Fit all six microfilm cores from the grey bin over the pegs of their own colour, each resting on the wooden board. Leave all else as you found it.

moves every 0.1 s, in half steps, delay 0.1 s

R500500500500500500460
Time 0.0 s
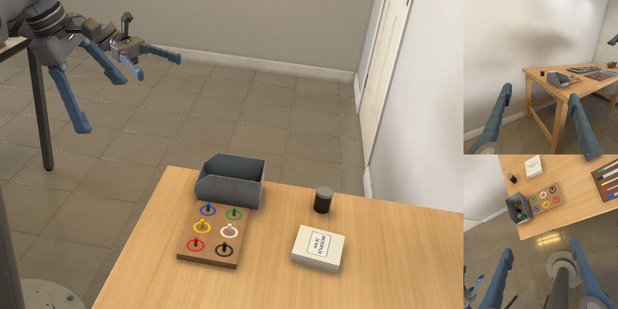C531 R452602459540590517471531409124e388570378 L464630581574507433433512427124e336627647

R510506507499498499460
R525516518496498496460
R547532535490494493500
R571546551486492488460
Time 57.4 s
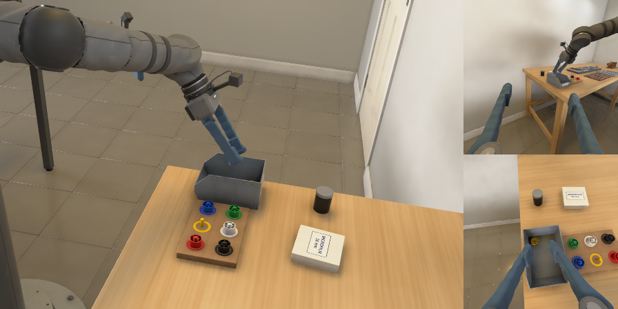C531 R519644491556582484484492402035e440562435 L464630581574507433433512427124e336627648

R530542491
R547566486
R554578484e508556531
R550572486
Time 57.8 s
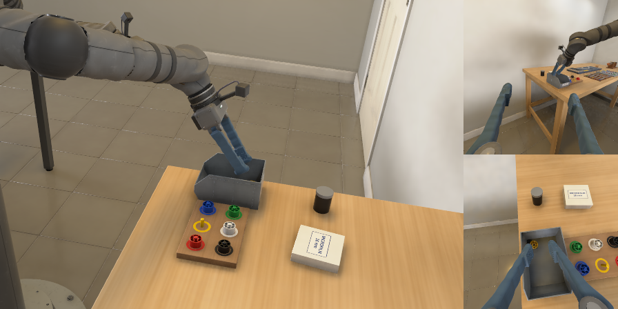C531 R524651489555582484484492402029e440566437 L464630581574507433433512427124e336627648

R536560488
R521542493
R510528496
R499514490500508500500
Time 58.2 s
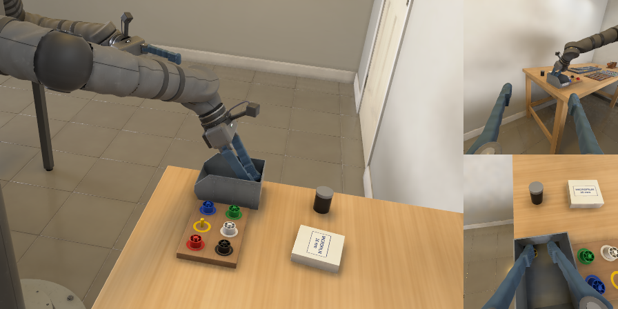C531 R530660487555582484484492402029e441574441 L464630581574507433433512427124e336627648

R489506486500516500500
R482506478500524500500
R481506477500526500500
R485500481500520500500
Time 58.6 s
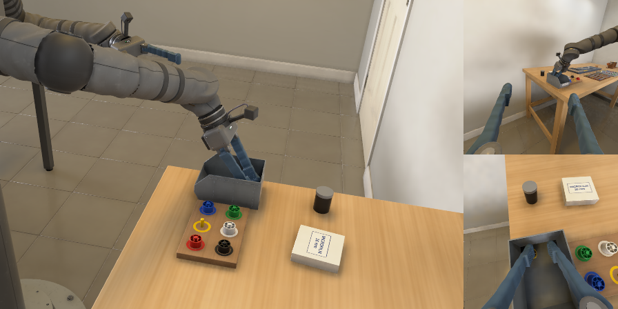C531 R528660485554582480476493403029e441574442 L464630581574507433433512427124e336627648

R490494490499510501500
R496492501500492500500
R501492513503478500500
R504494518507466499500
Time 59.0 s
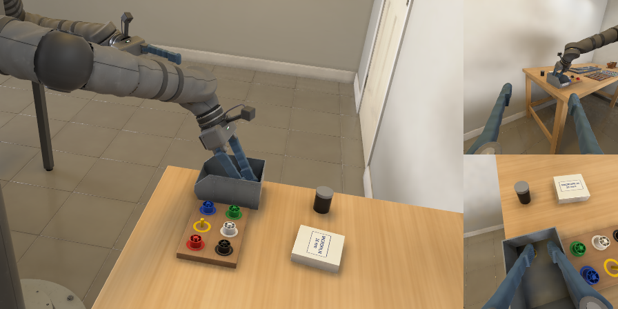C531 R527660484554582480474493404029e441574440 L464630581574507433433512427124e336627647

R507498521507460499500
R505500523509456497500
R505500523509456497500
R504502521507462499500
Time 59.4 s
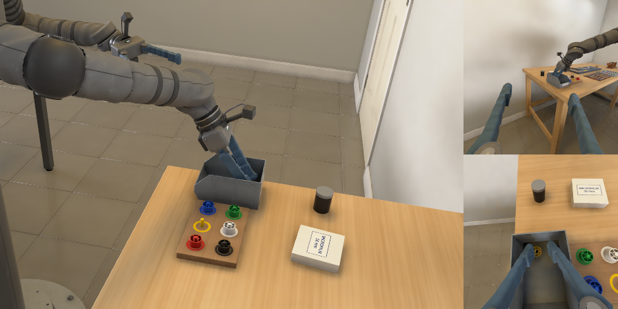C531 R528659488557582493493496400029e439574435 L464630581574507433433512427124e336627647

R502502517507470499500
R501502510506480500500
R501500504
hold
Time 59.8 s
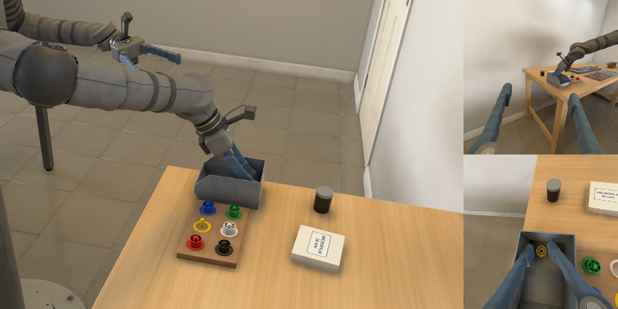C531 R528660490557582505509500400029e437576431 L464630581574507433433512427124e336627647

hold
hold
R501502499
R503504500500498500500
R503508500
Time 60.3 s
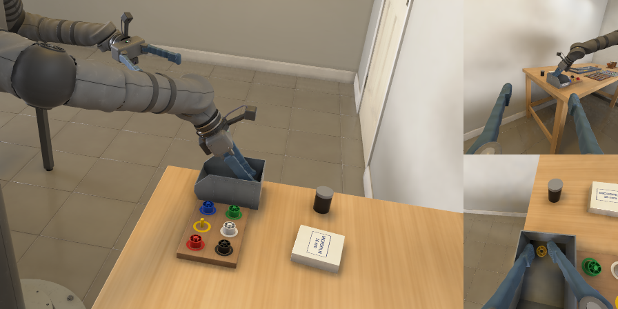C531 R528660490557582506510500401029e437576430 L464630581574507433433512427124e336627647

R501512501
R500518500
R500522500
R500522500
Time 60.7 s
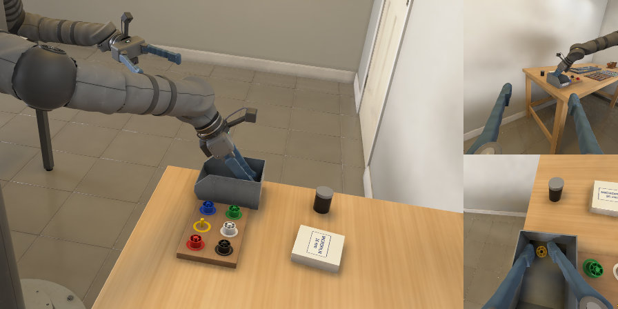C531 R529662490557582507511500401029e437577430 L464630581574507433433512427124e336627648

R500518500
hold
hold
hold
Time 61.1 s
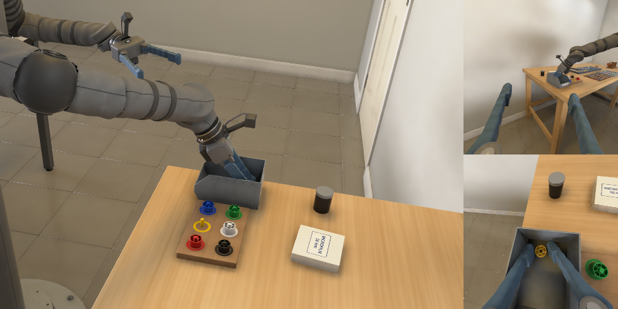C531 R529664490557582507511500401029e437579431 L464630581574507433433512427124e336627648

hold
R500500500500500500485
hold
hold
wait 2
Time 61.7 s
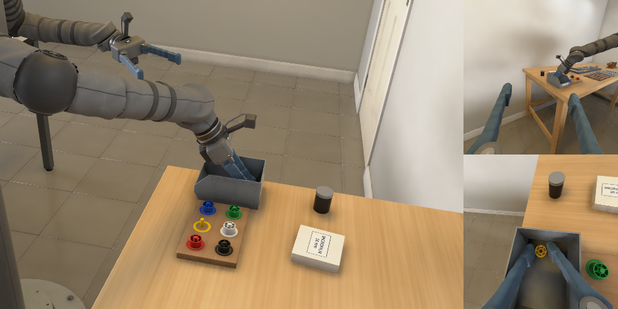C531 R529664490557582507511500401023e437579431 L464630581574507433433512427124e336627648

hold
R500490500
R497472500
R493444498
R485416495e496438473
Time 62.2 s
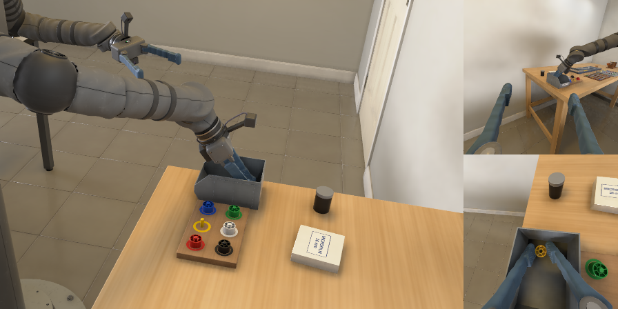C531 R528663490557582507511500401023e437578430 L464630581574507433433512427124e336627647

R471400484
R456396465499502501500
R444414438499504501500
R434442413500506503500
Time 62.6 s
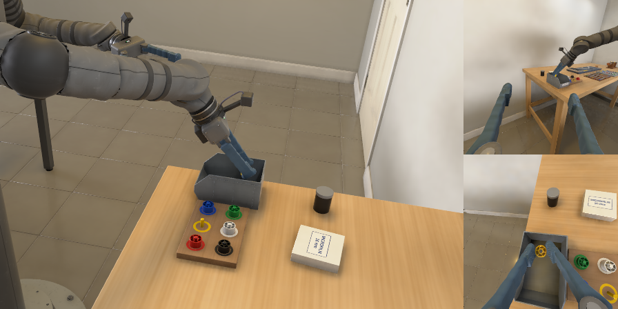C531 R524647487558581506511500401023e434566421 L464630581574507433433512427124e336627647

R429468393500508503500
R428486384501508501500
R430502379500508500500e423490402
R431520381500508500500
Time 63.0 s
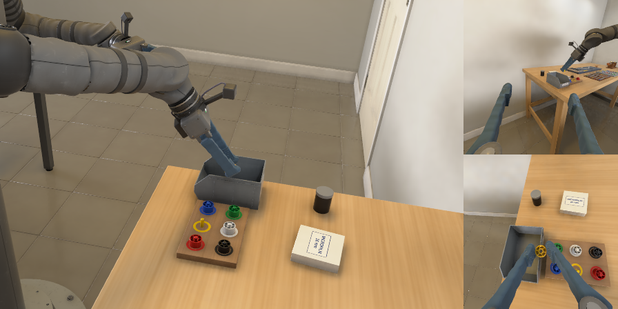C531 R515641473558582504508500400023e427562409 L464630581574507433433512427124e336627647

R438540397499508501500
R451558420500508503500
R467566448
R482558470500506500500
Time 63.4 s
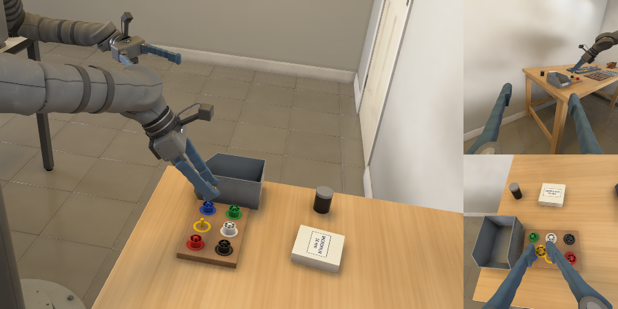C531 R505646456558582502503500400023e416564396 L464630581574507433433512427124e336627647

R490544487
R496530493
R497518497
hold
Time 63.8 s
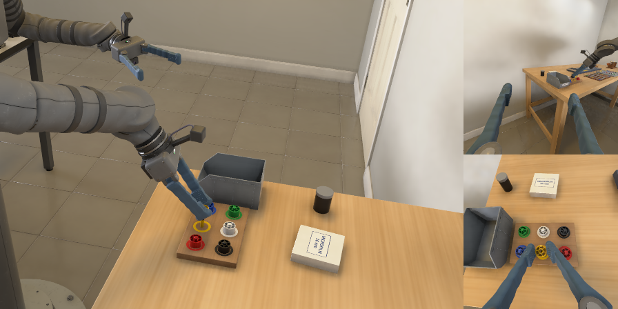C531 R502654452557582500501500400023e414568394 L464630581574507433433512427124e336627647

R500504500
hold
hold
hold
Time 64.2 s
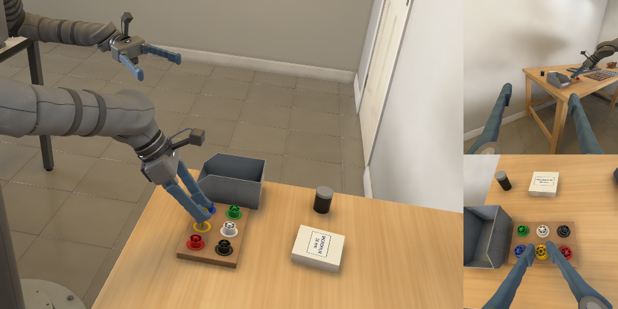C531 R502655452558582500501500400023e414569394 L464630581574507433433512427124e336627648

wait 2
R500502500
R500506500
R500512500
R500514500
R500516500
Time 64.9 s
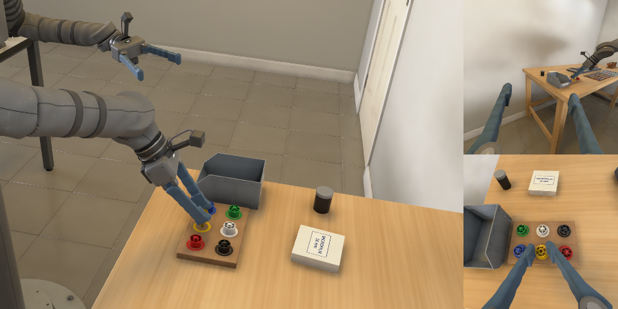C531 R502656452557582500501500400023e414569395 L464630581574507433433512427124e336627648

R500516500
R500518500
R500514500
R500514500
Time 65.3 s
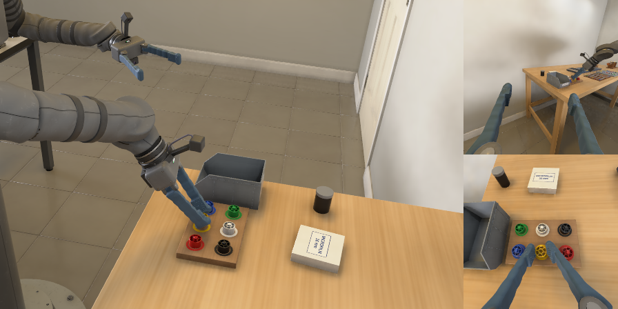C531 R502659452557582500501500400023e414571395 L464630581574507433433512427124e336627648

R500516500
R500514500e506502506
R501510501
hold
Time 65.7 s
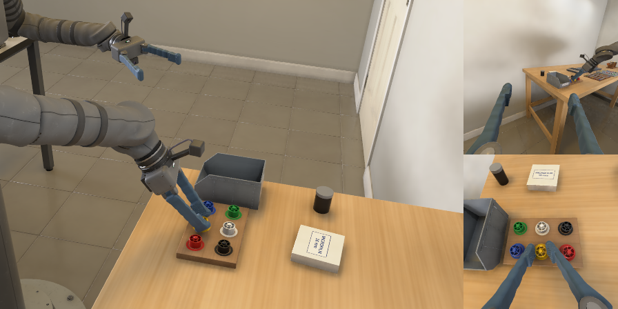C531 R502662452558582500501500400023e415572396 L464630581574507433433512427124e336627648

R500502500
hold
hold
R500502500500500500513
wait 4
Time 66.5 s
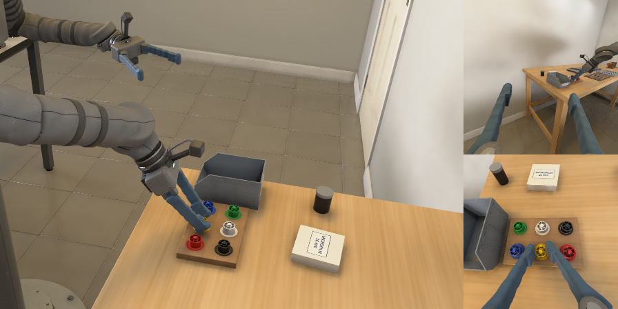C531 R502662452558582500501500400027e415572396 L464630581574507433433512427124e336627648

hold
R500490500
R500468500
R489442500
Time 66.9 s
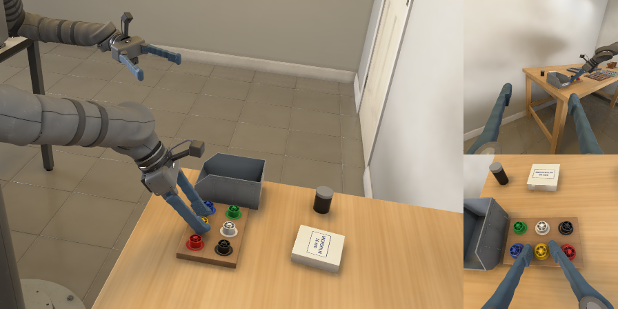C531 R502661452557582500501500400036e415572396 L464630581574507433433512427124e336627647

R467420501
R442408500
R418406501e446448458
R405408502
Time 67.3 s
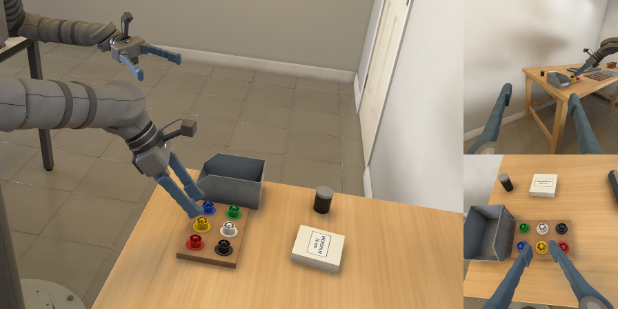C531 R497649452558582500501500400036e411567392 L464630581574507433433512427124e336627647

R401414500
R409426500
R428442500
R452460502
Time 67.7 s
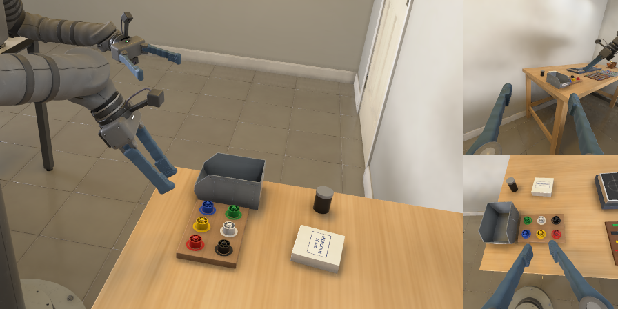C531 R481634452558581501501500400036e400559384 L464630581574507433433512427124e336627647

hold
hold
hold
hold
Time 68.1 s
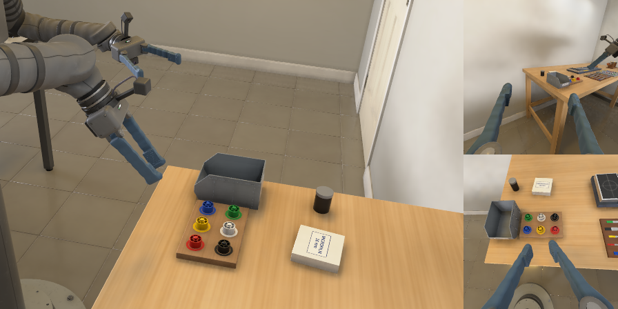C531 R478632452558582500501500400036e398558383 L464630581574507433433512427124e336627647

R499500499
hold
hold
R500500500
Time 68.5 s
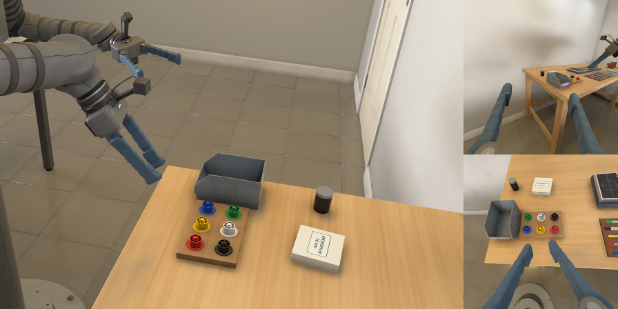C531 R478632452558582500501500400036e397558382 L464630581574507433433512427124e336627647

hold
hold
hold
hold
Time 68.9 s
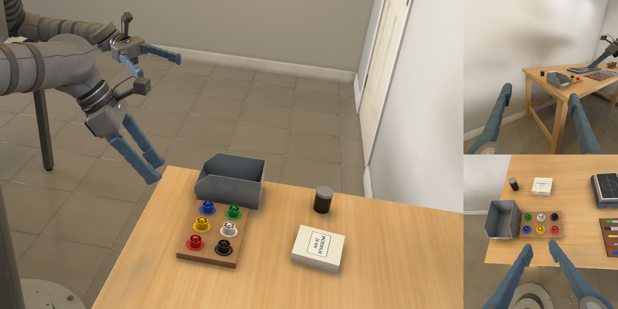C531 R478632452558582500501500400036e397558382 L464630581574507433433512427124e336627648

done
